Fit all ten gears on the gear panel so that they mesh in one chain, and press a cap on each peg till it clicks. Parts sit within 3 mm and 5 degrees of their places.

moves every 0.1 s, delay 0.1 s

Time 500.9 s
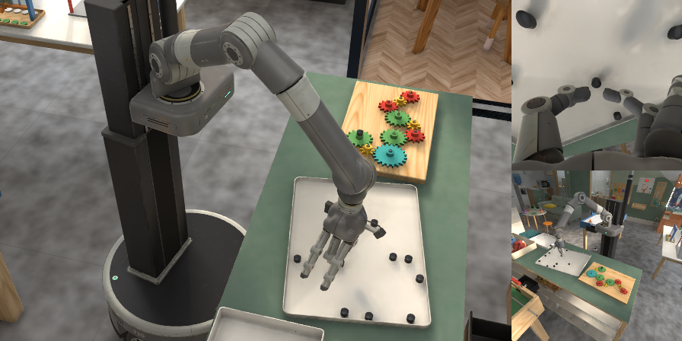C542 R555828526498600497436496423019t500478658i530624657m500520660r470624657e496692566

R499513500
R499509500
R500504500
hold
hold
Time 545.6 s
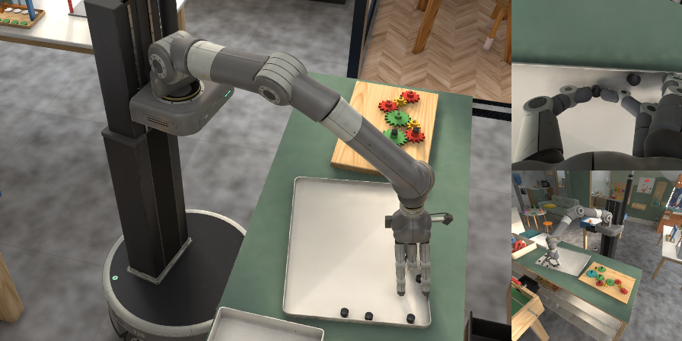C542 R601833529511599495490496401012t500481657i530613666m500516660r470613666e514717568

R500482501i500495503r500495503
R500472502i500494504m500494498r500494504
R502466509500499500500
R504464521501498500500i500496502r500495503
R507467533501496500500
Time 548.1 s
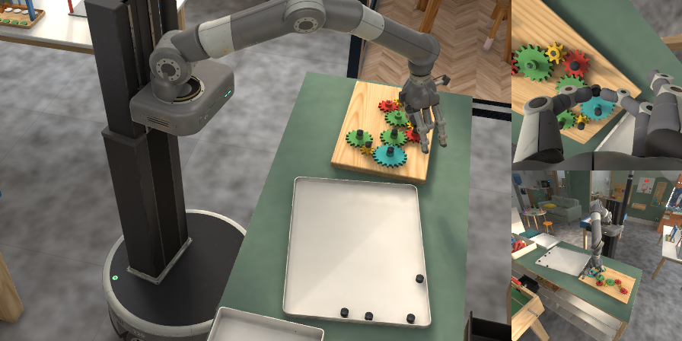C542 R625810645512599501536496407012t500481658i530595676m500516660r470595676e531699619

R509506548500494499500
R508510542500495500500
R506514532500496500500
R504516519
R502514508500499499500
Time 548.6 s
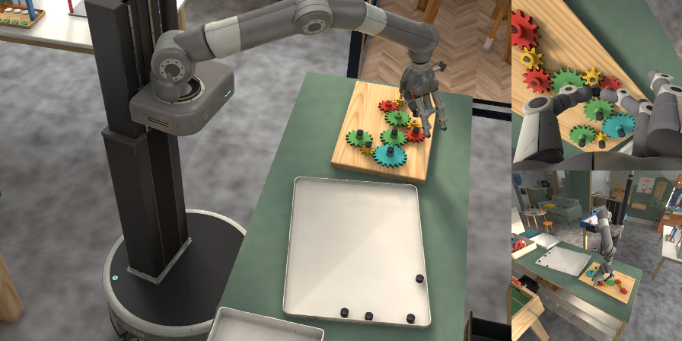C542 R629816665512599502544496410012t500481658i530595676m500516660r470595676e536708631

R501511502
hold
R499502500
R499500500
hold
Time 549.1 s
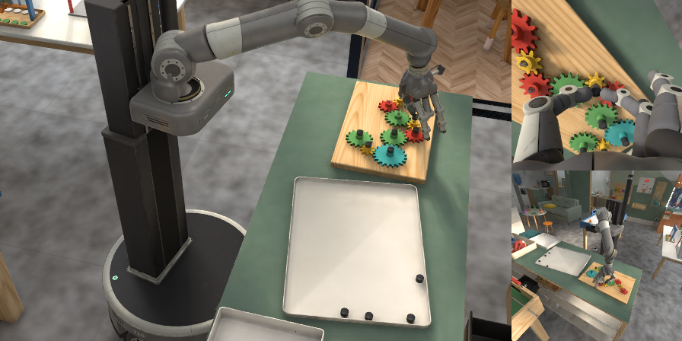C542 R629819665513599502544496410012t500481658i530595676m500516660r470595676e537710632

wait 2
R500501500
R500503499
R500505499e502505496
R500505499
R500505500
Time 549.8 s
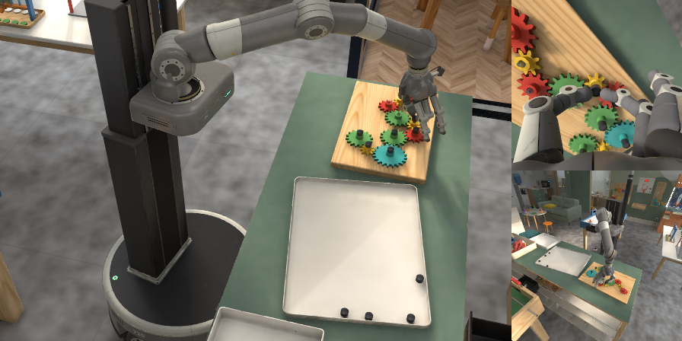C542 R629821665513599502544496410012t500481658i530595676m500516660r470595676e537711631

R500504500
R500504500
R500505500
R500507500
R500508500
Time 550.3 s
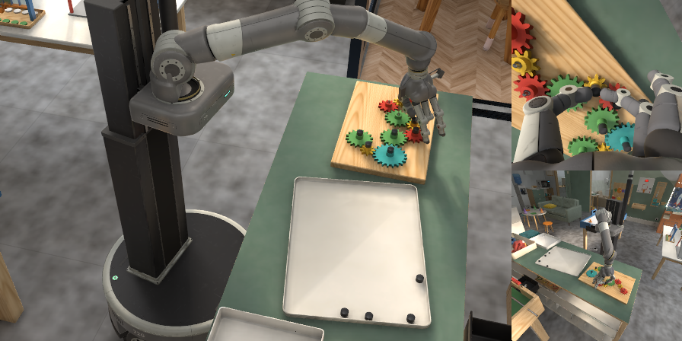C542 R630823665513599502544496410012t500481658i530595676m500516660r470595676e538712631

R499508500
hold
R500500500
hold
R500501500
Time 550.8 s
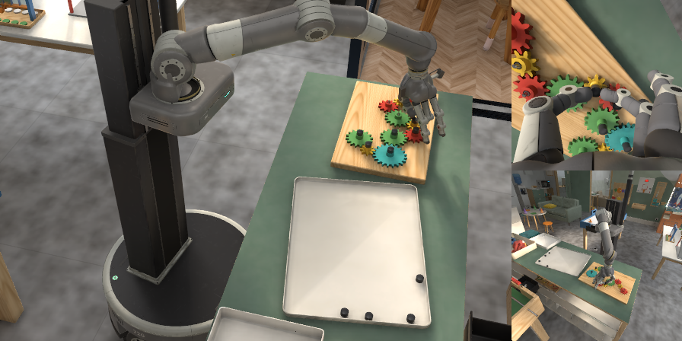C542 R630823665513599502544496410012t500481658i530595676m500516660r470595676e538712631

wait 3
R499500499t500503499m500495498
R499499499t500501500m500499500
Rt500499500m500501500
Rt500497500m500503500
Rt500496500m500504500
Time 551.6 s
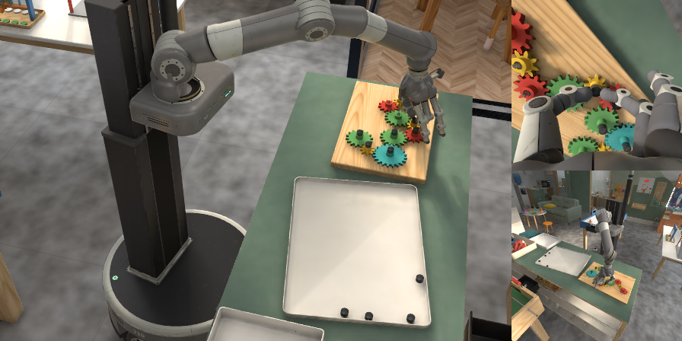C542 R630823665513599502544496410013t500480658i530595676m500516660r470595676e537712631

hold
R500498500t500499500i500514493r500514493
R500493500i500517491r500517491
R499487499i500517490r500517490
R497480494500499500500i500516489r500516489
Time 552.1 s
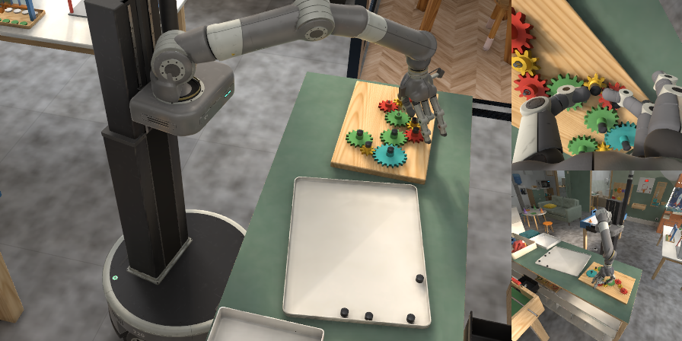C542 R630821665513599502544496410019t500477658i530608669m500520660r470608669e537710631

R494476486500498501500i500513490r500514490
R489479472500497501500i500510492r500510492
R483486460500495501500r500505496
R480492452500494501500r500502498
R480495451500494502500i500502499r500504496e486483464
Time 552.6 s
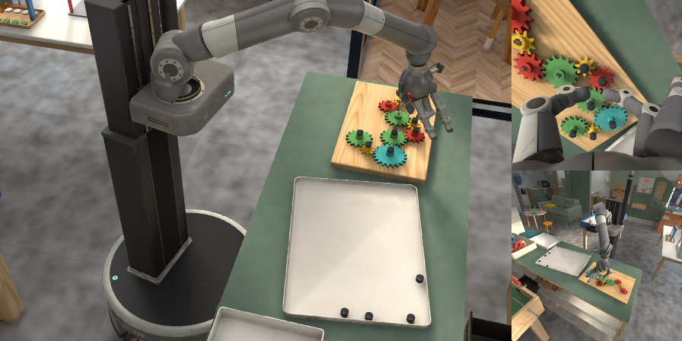C542 R624811651513599502550496413019t500477658i530623658m500520660r470622660e530697619

R480498451500494502500r500503497
R480499451499494502500r500504497
R480499451499493501500r500504496
R480500451500493501500r500503497
R480500451500494501500r500501499
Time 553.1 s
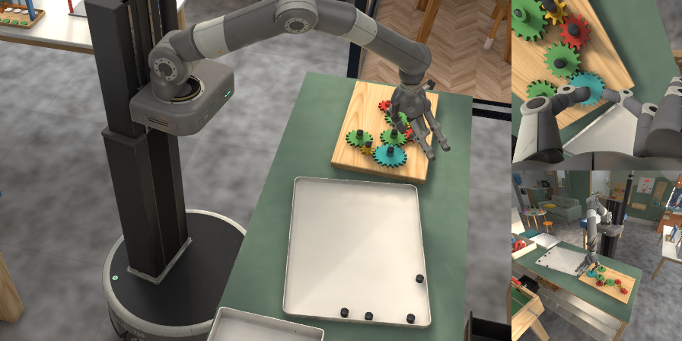C542 R612810624511599503560496420019t500477658i530624658m500520660r470624657e521690601

R479500451499494502500e484495471
R480500451499494502500
R480501451499494501500
R480500451499494501500
R480500451499494501500
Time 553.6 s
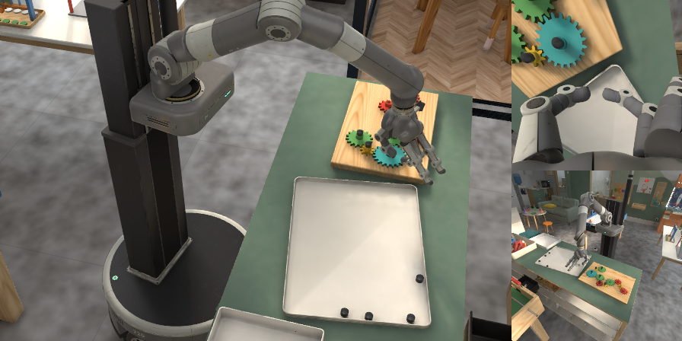C542 R601810597509600502570496428019t500477658i530623658m500520660r470625657e512687587

R480500451499494501500
R479500451500494501500e482501475
R479499451499494501500e481503474
R480500451499494501500e483503478
R480500451499494501500e484503481
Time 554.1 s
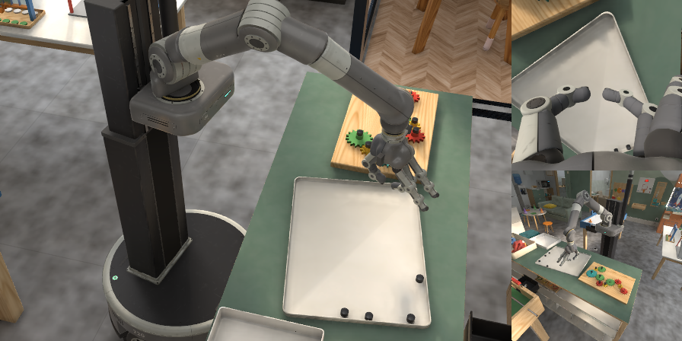C542 R589810570507600502578496437019t500477658i530623658m500520660r470625657e501687574

R480500451499494501500e484504481
R480500451499494501500
R480500451499495501500
R480501451499494501500
R480500451499494501500
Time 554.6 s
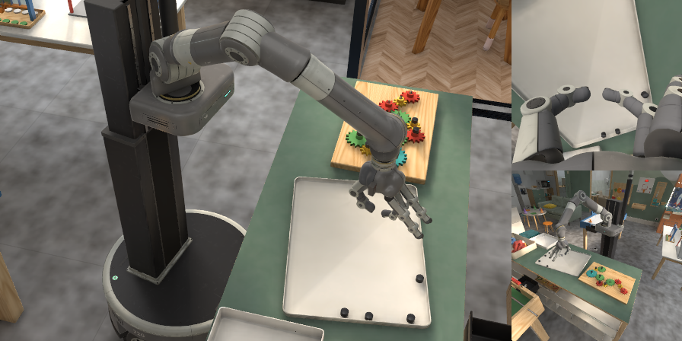C542 R578810543505600501585496447019t500477658i530623658m500520660r470625657e493690564

R479500451499494500500
R480500452499494500500e485512482
R480500452499494501500e487514483
R480501451499494501500e489515485
R480503451499494500500e489515486
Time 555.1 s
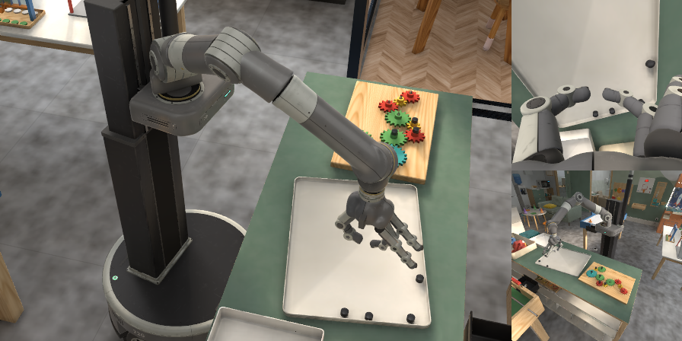C542 R567810516504600501591497458019t500477658i530623658m500520660r470625657e485696555

R480506452498494500500e493519485
R481511454498495501500
R483516459499495501500
R487520467499496500500
R490523477499497500500
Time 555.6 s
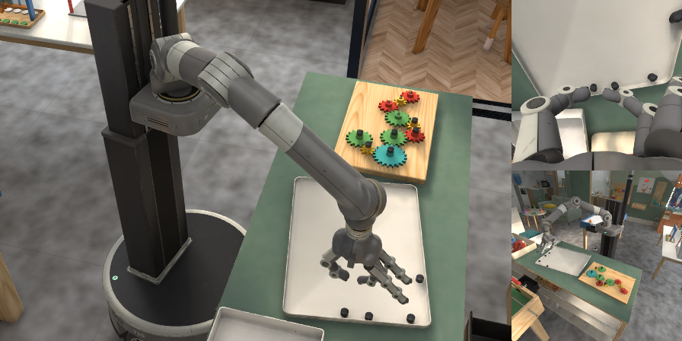C542 R556816492503600500595497468019t500477658i530623658m500520660r470625657e483709548

R495521487
R499517495
R500510499
R500504500
hold
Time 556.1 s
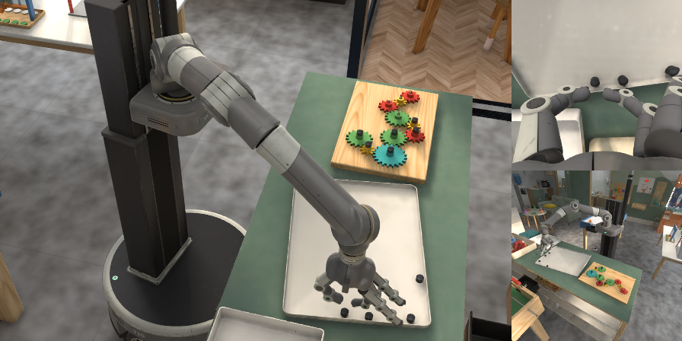C542 R554825487503600499595497470019t500477658i530623658m500520660r470625657e484715546

hold
hold
R499505500
R499511500
R499515500
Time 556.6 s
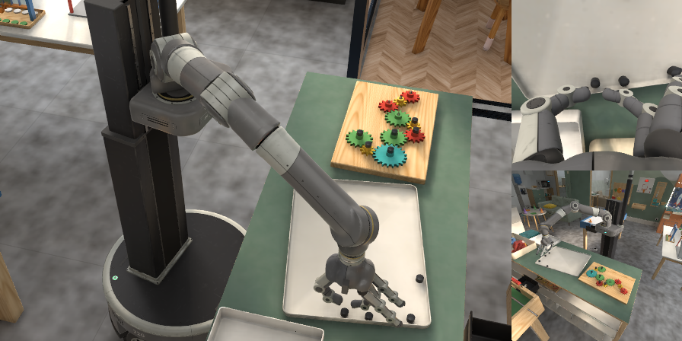C542 R554827487503600499595497470019t500477658i530623658m500520660r470625657e484716546

R500515500
R500512500
R500509501
R500504500
hold
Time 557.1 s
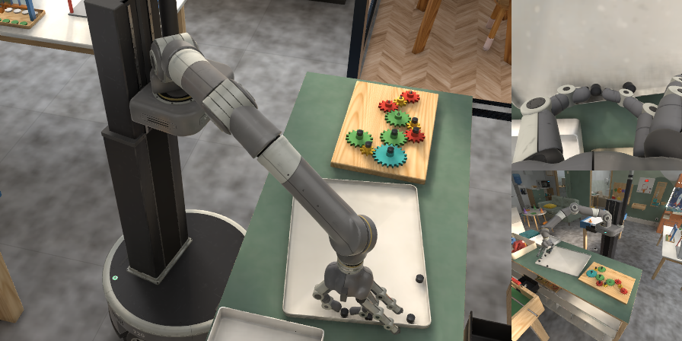C542 R554833487503600499595497470019t500477658i530623658m500520660r470625657e485720545

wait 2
R500500500t500505500m500494500
R500501500
Rt500505500
R500501500t500500499m500499499
Rt500501498i500500499m500496497r500498502
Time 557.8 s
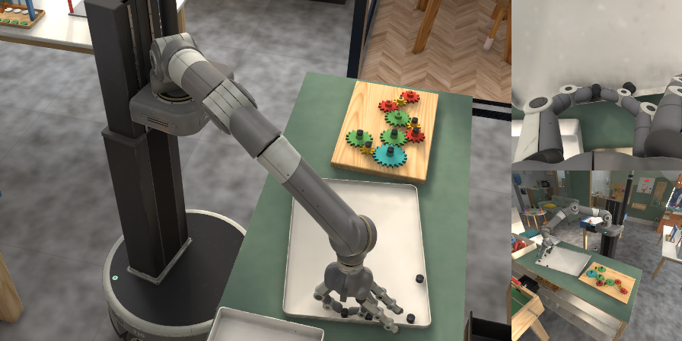C542 R554833487503600499595496470013t500480659i530623658m500516661r470625657e485720545

Rt500502498i500497502m500494497r500493506
Ri500495504
Ri500497502r500493506
R500500501i500499500r500493506
R500495501i500501499r500494505
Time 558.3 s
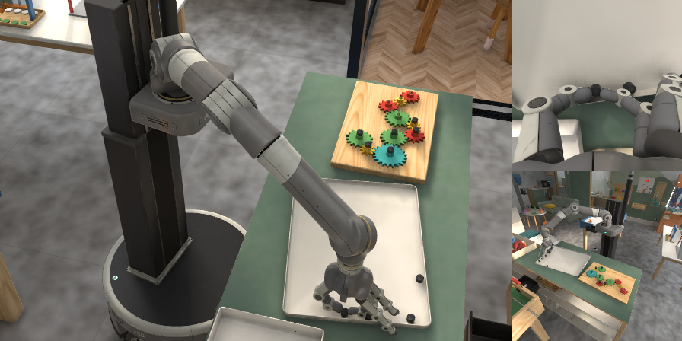C542 R554833487503600499595497470012t500480658i530613667m500515660r470617663e485720545

R500487500r500497502
R501475501e493485502
R502467506
R505463518500500500500
R511465532
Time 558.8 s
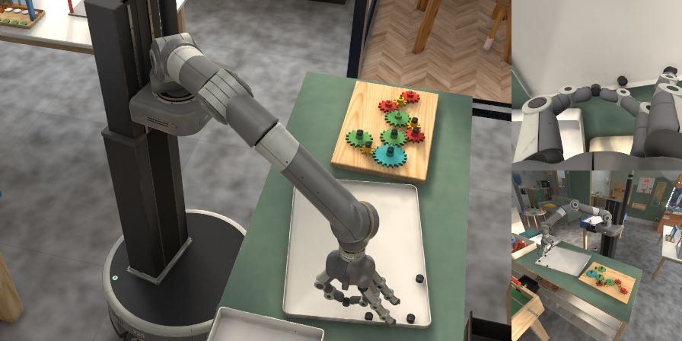C542 R555820490504600499595496470012t500480658i530611668m500515660r470609669e482709547

R515472543
R516482549
R517491551
R517495552t500504498i500504497m500495498e506482514
R518498553e507485514
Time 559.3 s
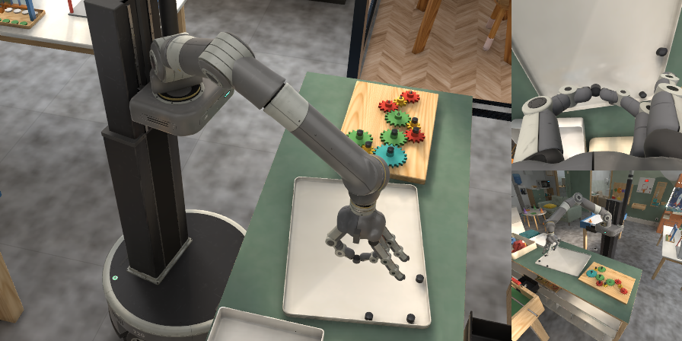C542 R564810517504600498595496470012t500480658i530611668m500515660r470609669e484694556

R517499552i500503498m500494497e510486515
R518500553t500505498i500501499m500493497r500504497e512488516
R518500553i500499500r500502498e513489517
R517500552t500506497i500498502m500492496r500501499e514491517
R517499552i500494504r500501500e515492518
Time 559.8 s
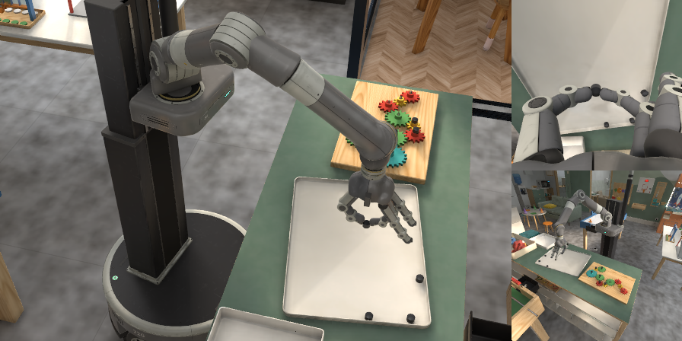C542 R574810545504600499595496469012t500480658i530611668m500515660r470607671e491687565

R518500553i500492505m500491496r500502499e516494518
R518500553e517495518
R517500552e517496519
R517500552i500497502r500499500e517497520
R518500552e518499521
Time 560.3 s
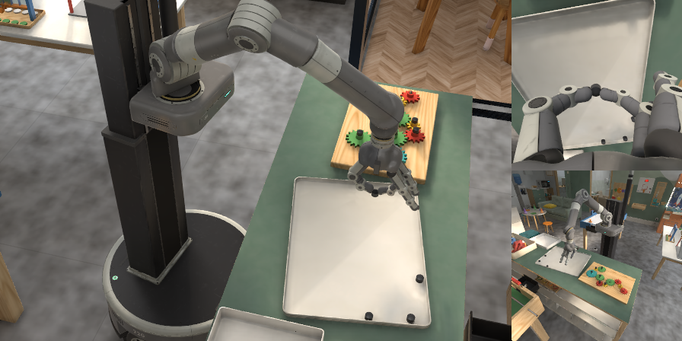C542 R584810574503600499595496469012t500480658i530603673m500515661r470608670e501684576

R518500553e518500521
R517500553r500495503e518501521
R517500552i500501499r500493504e519502522
R517500552e519503524
R517500552e519505524
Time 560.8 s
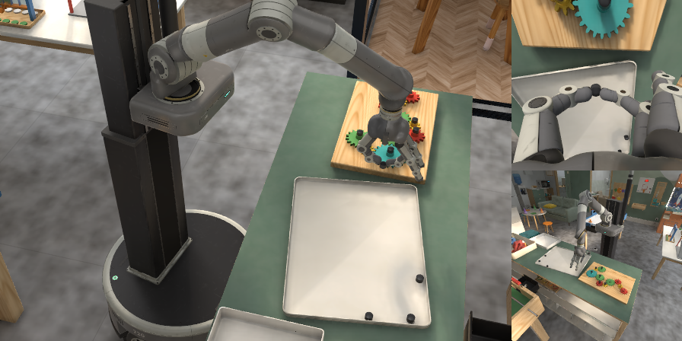C542 R594810603503600499595496470012t500480658i530602674m500515661r470602674e512685589

R517500553500499499500i500498501r500497501e519506525
R518500553e519507526
R518499552i500497501r500497501e519509527
R517500552i500498501r500496501e518511528
R517500552e518512530
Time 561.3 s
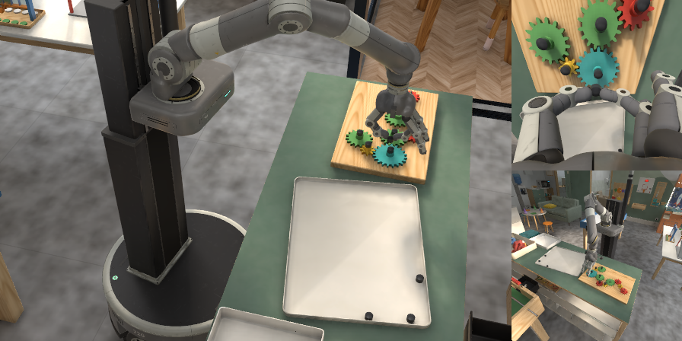C542 R604810632504600499595496470012t500480658i530599675m500515661r470597675e522690603

R517500552i500497501e518514531
R518500553e517515532
R517502552e517518533
R517504551i500498501e515520533
R516506548e515523533
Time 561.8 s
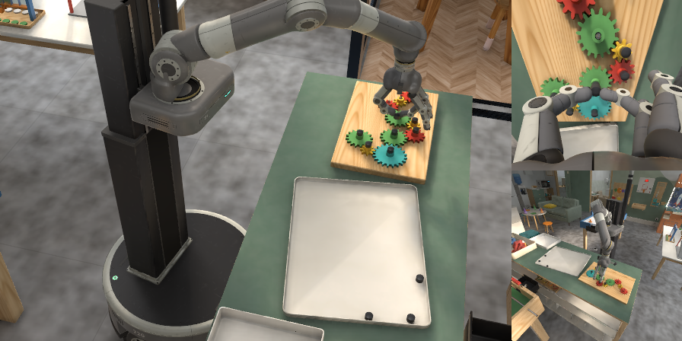C542 R614811661504600499595496470012t500480658i530596676m500515661r470595676e532699622

R513510540
R510514531
R506515518
R503514507
R501509501
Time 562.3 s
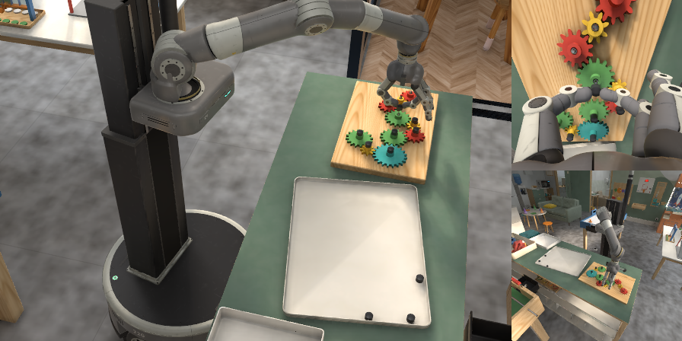C542 R618818675504600498595496470012t500480658i530595676m500515661r470595676e537710633

R500504500
hold
hold
hold
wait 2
R500502500
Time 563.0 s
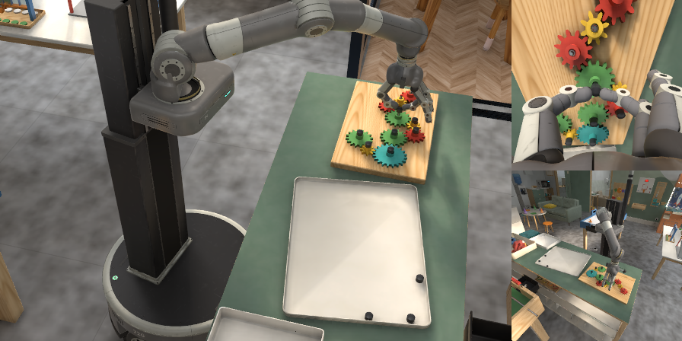C542 R619819676504600499595496470012t500480658i530595676m500515661r470595676e537710632

R500504500
R500505501
R500505500
R499505500
R499505500
